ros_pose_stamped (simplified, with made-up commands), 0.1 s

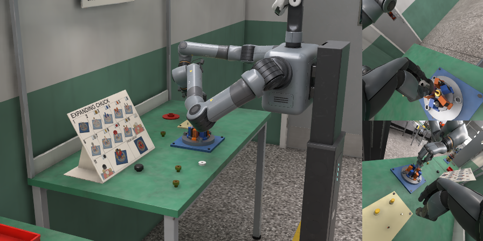R 649 -239 172, 0 0 -100, -35 94 0, 17, tips 17 30 124, 25 63 125, 6 63 125, -13 40 66. L 482 -38 155, 0 -2 -100, 22 97 -2, 15, tips 17 -30 123, 25 -61 125, 6 -61 125, -13 -42 57. Base. Camera -458 1934 813, 44 -84 -31, -89 -46 0
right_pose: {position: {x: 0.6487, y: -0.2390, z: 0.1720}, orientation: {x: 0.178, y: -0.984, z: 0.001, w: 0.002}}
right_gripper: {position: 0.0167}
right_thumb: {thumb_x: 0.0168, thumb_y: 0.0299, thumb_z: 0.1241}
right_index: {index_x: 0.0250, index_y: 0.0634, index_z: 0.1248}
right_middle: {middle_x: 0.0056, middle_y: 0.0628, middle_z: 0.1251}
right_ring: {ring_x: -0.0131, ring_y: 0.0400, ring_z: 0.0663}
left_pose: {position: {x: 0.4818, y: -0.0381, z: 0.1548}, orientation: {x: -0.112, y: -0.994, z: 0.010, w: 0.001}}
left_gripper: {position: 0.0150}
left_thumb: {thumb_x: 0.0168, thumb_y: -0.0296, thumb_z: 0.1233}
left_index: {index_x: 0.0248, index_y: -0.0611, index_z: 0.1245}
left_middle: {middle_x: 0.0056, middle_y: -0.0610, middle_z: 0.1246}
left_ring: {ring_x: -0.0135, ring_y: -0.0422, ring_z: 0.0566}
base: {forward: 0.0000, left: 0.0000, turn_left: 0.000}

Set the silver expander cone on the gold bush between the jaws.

right_pose: {position: {x: 0.6487, y: -0.2387, z: 0.1724}, orientation: {x: 0.178, y: -0.984, z: 0.001, w: 0.002}}
right_gripper: {position: 0.0166}
right_thumb: {thumb_x: 0.0169, thumb_y: 0.0297, thumb_z: 0.1241}
right_index: {index_x: 0.0247, index_y: 0.0634, index_z: 0.1248}
right_middle: {middle_x: 0.0056, middle_y: 0.0626, middle_z: 0.1250}
right_ring: {ring_x: -0.0132, ring_y: 0.0400, ring_z: 0.0664}
left_pose: {position: {x: 0.4821, y: -0.0382, z: 0.1316}, orientation: {x: -0.112, y: -0.994, z: 0.010, w: 0.000}}
left_gripper: {position: 0.0004}
left_thumb: {thumb_x: 0.0198, thumb_y: -0.0547, thumb_z: 0.1143}
left_index: {index_x: 0.0238, index_y: -0.0475, index_z: 0.1196}
left_middle: {middle_x: 0.0056, middle_y: -0.0476, middle_z: 0.1186}
left_ring: {ring_x: -0.0133, ring_y: -0.0414, ring_z: 0.0571}
